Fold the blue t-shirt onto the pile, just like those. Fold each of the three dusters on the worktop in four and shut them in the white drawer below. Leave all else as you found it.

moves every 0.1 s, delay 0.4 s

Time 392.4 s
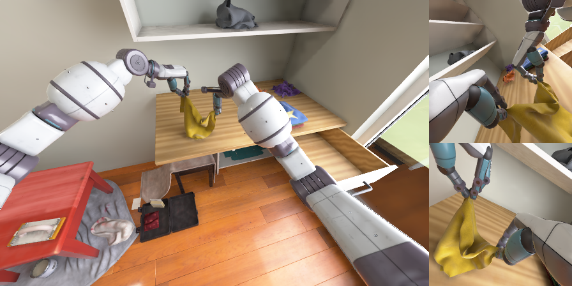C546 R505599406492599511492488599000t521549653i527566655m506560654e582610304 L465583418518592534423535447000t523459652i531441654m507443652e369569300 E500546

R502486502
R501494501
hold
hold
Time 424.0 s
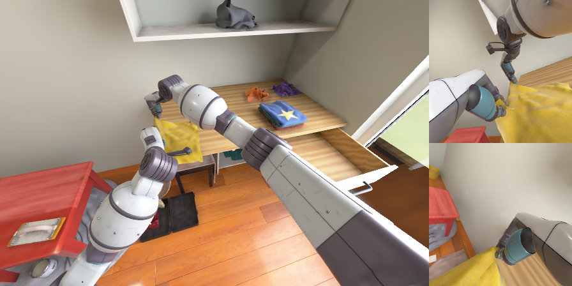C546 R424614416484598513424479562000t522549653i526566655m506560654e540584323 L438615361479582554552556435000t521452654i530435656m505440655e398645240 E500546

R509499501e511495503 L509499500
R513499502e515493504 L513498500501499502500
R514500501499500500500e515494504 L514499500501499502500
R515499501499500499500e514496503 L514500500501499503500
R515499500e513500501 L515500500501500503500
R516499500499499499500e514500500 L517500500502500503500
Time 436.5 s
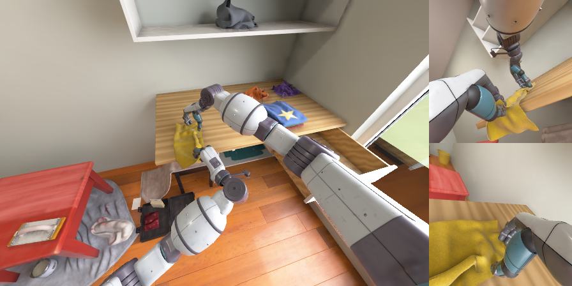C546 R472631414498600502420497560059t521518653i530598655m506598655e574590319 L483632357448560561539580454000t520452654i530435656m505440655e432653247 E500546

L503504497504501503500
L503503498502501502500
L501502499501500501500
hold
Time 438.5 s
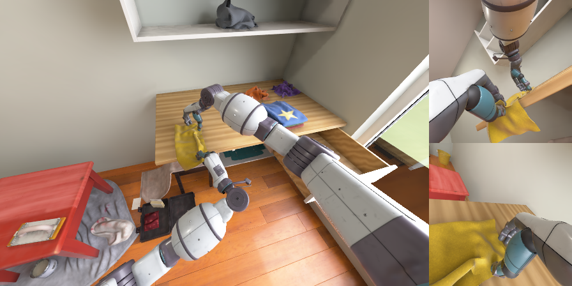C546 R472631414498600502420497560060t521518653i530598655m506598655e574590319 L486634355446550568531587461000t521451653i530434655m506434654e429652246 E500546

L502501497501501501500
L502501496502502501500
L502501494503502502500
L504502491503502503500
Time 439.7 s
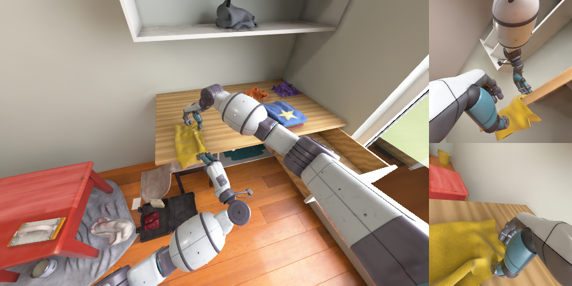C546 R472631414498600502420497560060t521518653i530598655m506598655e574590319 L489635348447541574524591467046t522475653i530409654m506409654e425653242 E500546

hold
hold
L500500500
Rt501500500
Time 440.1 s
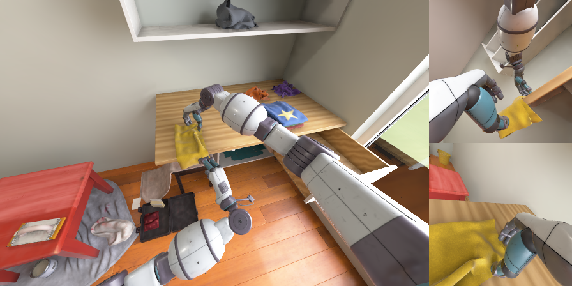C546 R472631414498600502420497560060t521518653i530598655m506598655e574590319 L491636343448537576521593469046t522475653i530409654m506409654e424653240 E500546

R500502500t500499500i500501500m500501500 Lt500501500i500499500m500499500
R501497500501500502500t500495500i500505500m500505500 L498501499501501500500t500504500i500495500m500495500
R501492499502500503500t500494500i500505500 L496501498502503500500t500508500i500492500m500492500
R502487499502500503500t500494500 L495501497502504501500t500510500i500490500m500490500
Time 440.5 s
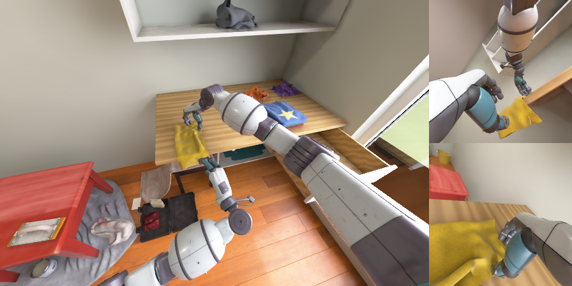C546 R472631414498600502420497560060t521518653i530598655m506598655e574590319 L491636343447537576521593469046t522475653i530409654m506409654e424653240 E500546

R502485498502500503500t500498500 L494500496502504501500t500508500i500492500m500492500
R503484497502500503500 L494500496503504501500
R504486496502501503500t500501500 L493501496503505501500e480495500
R504486496502501504500 L493501496503506501500e478494500
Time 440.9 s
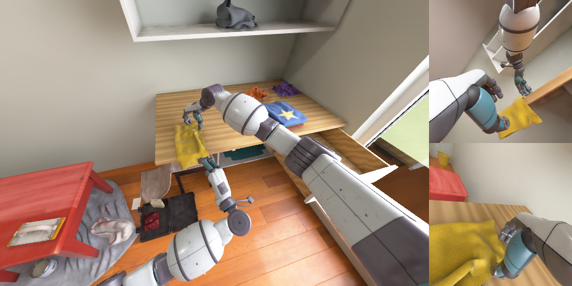C546 R473630414496600504420494560068t521514653i530602655m506602655e575590318 L490636343449537578521593470054t521479654i530404654m506404655e422653239 E500546

R504488495503500505500 L492501496503506501500e478493499
R506488493503501506500 L491501496504506501500
R509490490504503508500 L490502496505506502500
R511491486504503509500 L490502496506506502500
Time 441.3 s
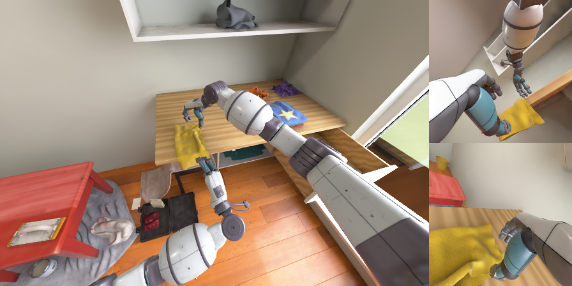C546 R474624413492599507421489560071t521512653i530603655m506603655e579590317 L488636341454533582517594472070t521487654i530397654m506397654e415651238 E500546

R513492483505503509500 L490503496506506502500
R515491479505504509500 L488503496506506502500
R517492474505504510500 L487504496506507503500
R519492472505504510500e534518470 L487504496507507503500
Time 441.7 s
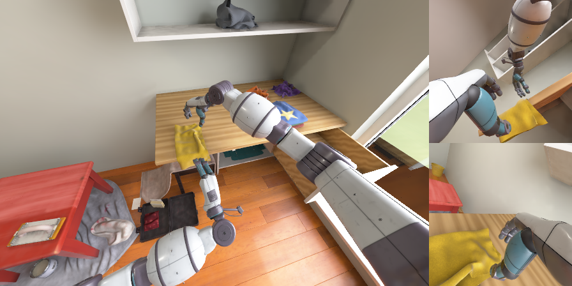C546 R475619410484598512424480561070t521512653i530603655m506603655e586593313 L485636340460528588513596476070t521487654i530397654m506397654e405648237 E500546

R520493470505504510500 L487504496507507503500
R520494468505504510500 L487505496506507502500
R519496466505503511500 L487505497506507502500e478486503
R518496466505503511500 L487506497507507503500e479486504
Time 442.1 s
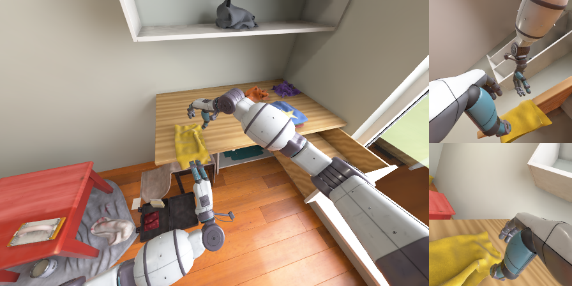C546 R481615402472594521431465563070t521512653i530603655m506603655e598601303 L480637338468519593508598483070t521487654i530397654m506397654e395644236 E500546

R517497467505504511500 L488505497507507503500e481487504
R515500469505504511500 L488506497507507503500
R513501471506504511500 L489505498507507502500
R511504472510504511500 L490506498506507502500
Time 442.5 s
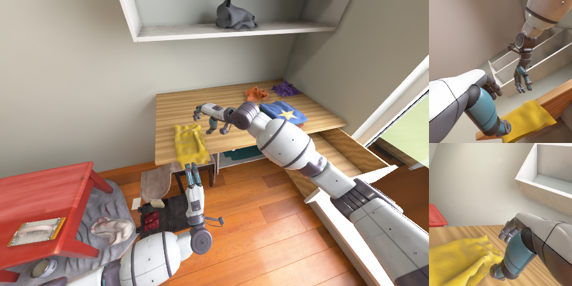C546 R488612389460587530440451563070t521512653i530603655m506603655e611610288 L475639337478509597504600492070t521487654i530397654m506397654e385639237 E500546

R509507472514504511500 L490506498505505502500
R508511472516503510500 L490506499505504502500
R508514472516503510500 L490506499505504502500
R508518473516503511500 L490506500505504502500
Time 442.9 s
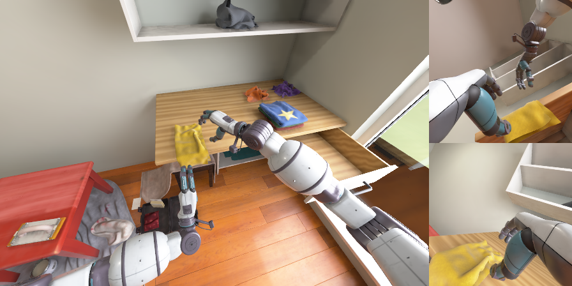C546 R494610376449577539453437562070t521512653i530603655m506603655e618620270 L471640336488498599500600502070t521487654i530397654m506397654e378634238 E500546

R507521473516503511500 L491507501505504502500
R507523474517503511500 L491507502505504502500
R506525476517503510500 L491507502505504502500
R505526479516504510500 L492507502505504502500
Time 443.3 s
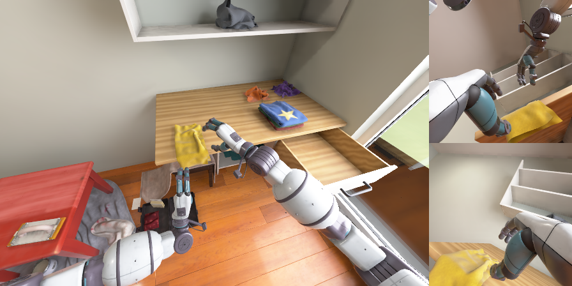C546 R497612365441559556465420548070t521512653i530603655m506603655e617633247 L467642335495491599497600509070t521487654i530397654m506397654e374630239 E500546

R504526482515504511500 L493507502504504502500
R503526485515503511500 L494506503504504502500
R502525489515503510500 L494505503504504502500
R501524493515503509500 L496505504504504502500
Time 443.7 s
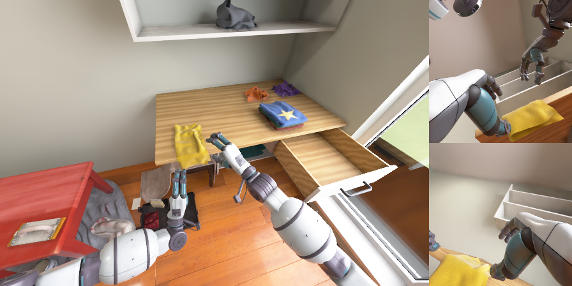C546 R500620355436535569480406528070t521512653i530603655m506603655e611642224 L464645335502483599495598517070t521487654i530397654m506397654e372628240 E500546

R499523496513502507500 L497504503504503501500e500498509
R498520499511501505500 L499503503503502501500
R497519501509501504500 L500502504502501501500
R497518501508501503500 L500502504
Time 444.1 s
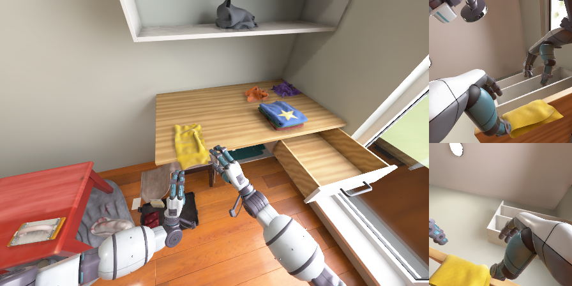C546 R501628349436509577495400507070t521512653i530603655m506603655e602647214 L461647336509477597493597524070t521487654i530397654m506397654e371627242 E500546

R495517501508501502500 L499502504502500500500
R495517502507501502500 L499502504502500501500
R494517502506501502500 L500502504
R494515503506501501500 L500501504501500501500
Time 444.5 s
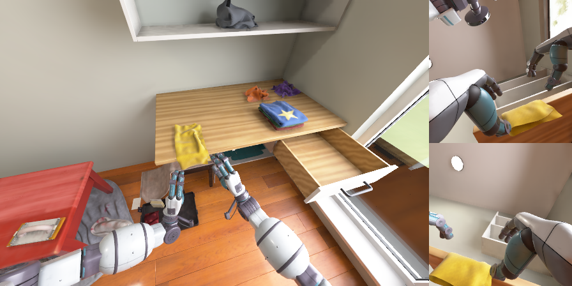C546 R501635347438490578503401490070t521512653i530603655m506603655e595650216 L461648338512473595493596528070t521487654i530397654m506397654e371626245 E500546

R494514503506501501500 L501501503
R495514504506501502500 L501501504502501500500
R494513505506501502500 L501501504
R494512506505501501500 L501501504
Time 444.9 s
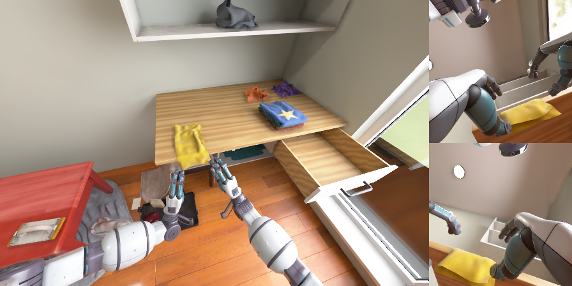C546 R500642348440480577506402480070t521512653i530603655m506603655e588652220 L461649339513471595492595530070t521487654i530397654m506397654e373627246 E500546

R495511505504500501500 L502501503501500501500
R497507503
R498503501501500500500
hold
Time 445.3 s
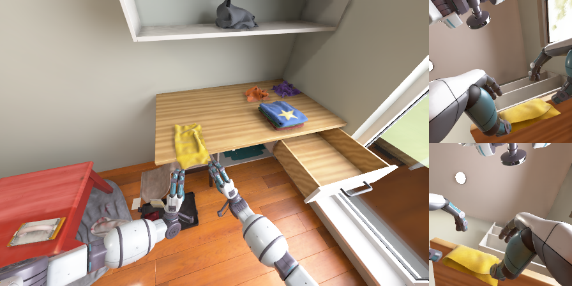C546 R497647349442471576508405470070t521512653i530603655m506603655e581654226 L461649341514469594492594533070t521487654i530397654m506397654e374628247 E500546

hold
hold
hold
hold
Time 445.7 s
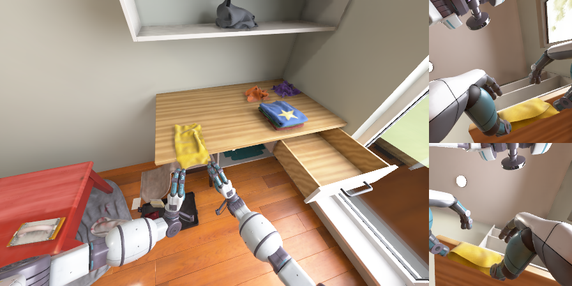C546 R496650351442468575509406467070t521512653i530603655m506603655e577654230 L461649341514468594491594534070t521487654i530397654m506397654e375628248 E500546

L500500499
hold
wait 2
R498500501501500500500t500497500i500503500m500503500 L500502502501500500500t500502500i500498500m500498500
R495501502503500501500t500494500i500507500m500507500 L501503504503500501500t500506500i500495500m500495500
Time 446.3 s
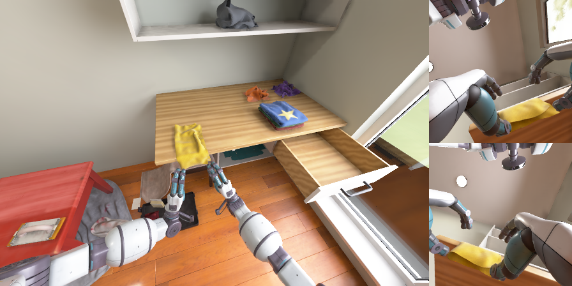C546 R496650351442468575509406466070t521512653i530603655m506603655e577654230 L461649341514468594491594533070t521487654i530397654m506397654e375628248 E500546

R492501504504500501500t500493500i500507500m500507500 L501503507504500501500t500508500i500493500m500493500
R491502505504500501500 L501502508504500501500
R491502507505500501500 L501502509505500501500
R491501508505500501500 L501501511505500501500
R492500510505500501500 L500501513505500502500
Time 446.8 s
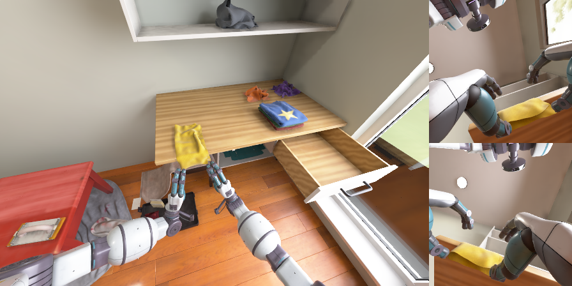C546 R495650351442465574510407464079t521509653i530608655m506608655e576654232 L462650342514465593490593536077t521490654i530393654m506393655e376629249 E500546

R492501512505500501500 L500500514505500502500
R491499515504500501500 L499499517504500501500e509499514
R491497518502500501500 L498497520e507498515
R492495517502500500500 L498495518501500500500
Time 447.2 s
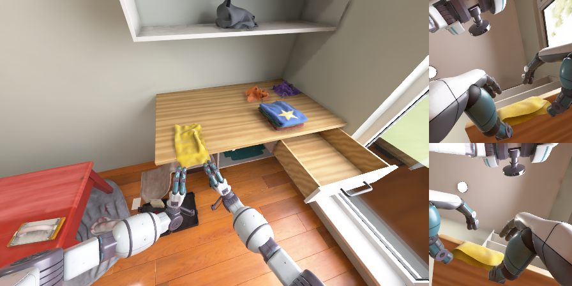C546 R491650354443459571511410458085t521505653i530610655m506610655e570654238 L462650346515459590489590543085t521495654i530389654m506389654e380630252 E500546

R495493513 L498494514501500501500
R497490508501500500500 L498491508
R499489503 L499489503
R500487501 L500486500
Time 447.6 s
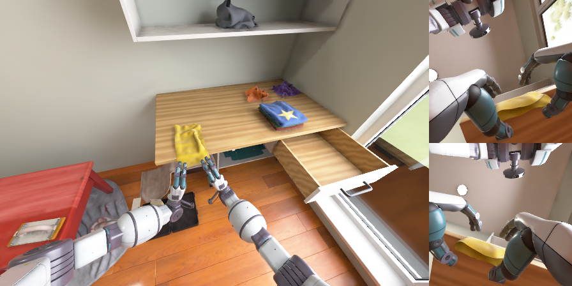C546 R488649360443454569513413453085t521505653i530610655m506610655e564652247 L461650353516455588488587547085t521495654i530389654m506389654e383630257 E500546

R500486500 L500485501
R500485500 L499485501
R501487500 L499487500
R501492500 L500492500
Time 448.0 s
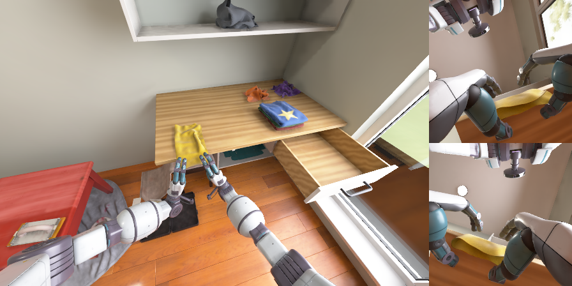C546 R487645363443453568513414451085t521505653i530610655m506610655e562651251 L461646356516454587487587548085t521495654i530389654m506389654e383629259 E500546

R500497500 L500497500501500500500
hold
L500500500
hold
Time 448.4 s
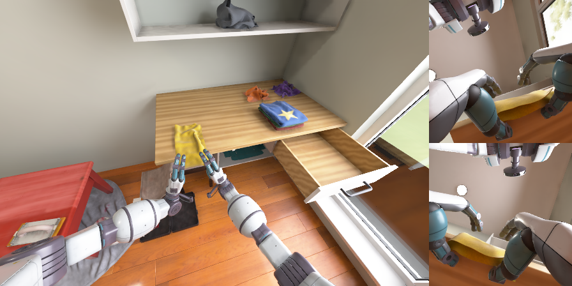C546 R487640363443454568513413452085t521505653i530610655m506610655e565652249 L461640356516454588487587548085t521495654i530389654m506389654e379627259 E500546

hold
R500500499t500502500m500499500 L501501499i500503500m500501500
R501501499t500505500i500496500m500495500 Lt500496500i500506500m500505500e500498502
R501502498t500505500 L501502498i500506500
R501502498t500505500i500496500m500495500 L500501498i500506500m500505500
R500502498t500504500i500496500m500495500 L500502498t500497500i500506500m500505500
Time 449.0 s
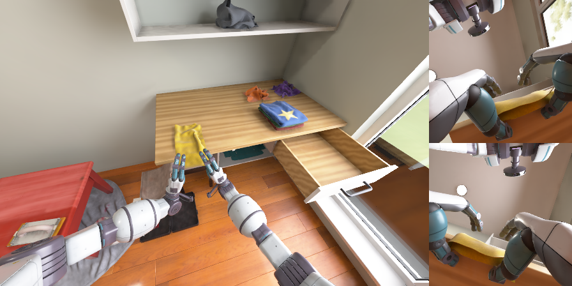C546 R487639363443454568513413451085t521505653i530610655m506610655e565652249 L461639356516454587487587548085t521495654i530389654m506389654e379627259 E500546

R500501498t500504500i500496500m500495500 L500501498t500497500i500506500m500505500
R500501498t500504500i500496500m500495500 L501502498t500497500i500505500m500505500
R501502498t500504500i500496500m500495500 L501502498t500496500i500505500m500505500
R501502498t500504500i500495500m500494500 L501501498t500496500i500505500m500505500
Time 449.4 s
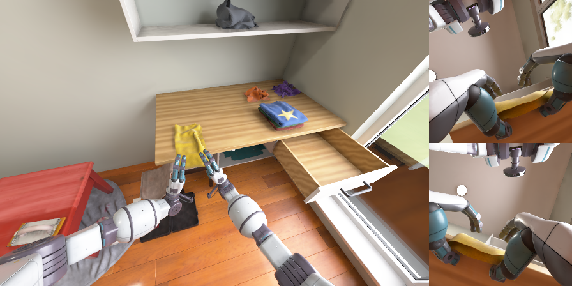C546 R487640363443454568513413452075t521510653i530606655m506605655e565652248 L461640356516454587487587548076t521492654i530396654m506394654e379627259 E500546

R501502497t500504500i500495500m500494500 L500501498t500496500i500505500m500505500
Rt500504500i500495500m500494500 L500501498t500496500i500504500m500505500
R500501498t500504500i500495500m500494500 L500502498t500495500i500504500m500505500
R500501498t500504500i500494500m500494500 L501502498t500495500i500504500m500505500
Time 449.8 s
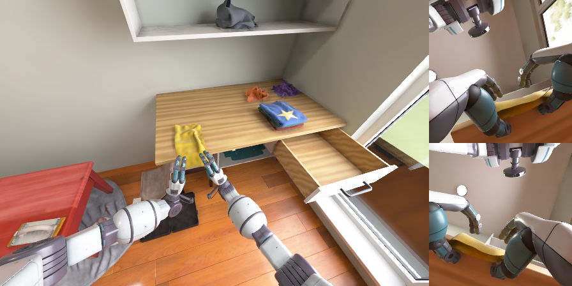C546 R487641362443454568513413451065t521515653i530601655m506599655e565652248 L461641355516454587487587548066t522488654i530403654m506401655e380627259 E500546

R501502498t500504500i500494500m500494500 L501502498t500495500i500504500m500505500
R501502498t500504500i500494500m500494500 L501501498t500495500i500504500m500505500
R501502498t500504500i500494500m500494500 L501501497t500495500i500504500m500505500
R500501498t500505500i500494500m500494500 L501502497t500495500i500504500m500505500
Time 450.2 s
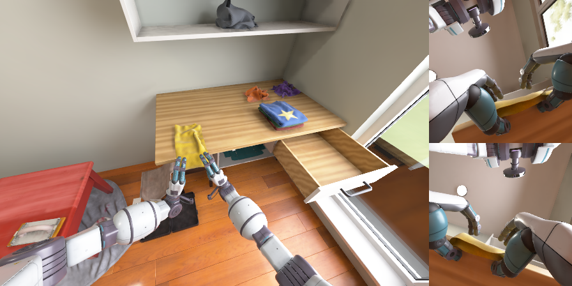C546 R487641361443454568513413451053t521520653i530595655m506591655e565652247 L462641354516454587487587548054t522483654i530409654m506407655e379627258 E500546

R500501498t500505500i500494500m500494500 Lt500494500i500504500m500505500
R500501498t500505500i500494500m500494500 L500501498t500494500i500504500m500505500
R501502498t500505500i500494500m500494500 L500501498t500494500i500504500m500505500
R501501498t500505500i500494500m500494500 L501502498t500494500i500504500m500505500
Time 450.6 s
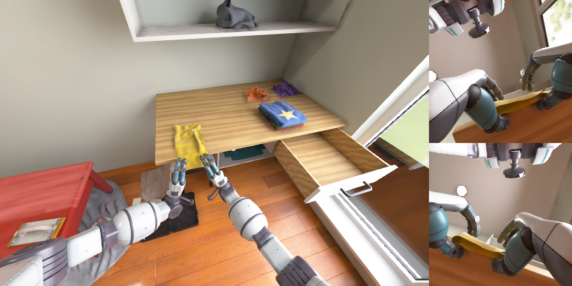C546 R488642360443454568513413451040t521524653i529587655m506583655e566652246 L462642353516454587487587548042t522477654i530414654m506414655e380628258 E500546

R501501498t500505500i500494500m500494500 L501502498t500494500i500504500m500505500
R500501498t500505500i500493500m500494500 Lt500494500i500504500m500505500
R500502498t500506500i500493500m500494500 L500501498t499494500i500504500m500505500
R500502498t500506500i500493500m500494500 L500501498t499494500i500504500m500505500
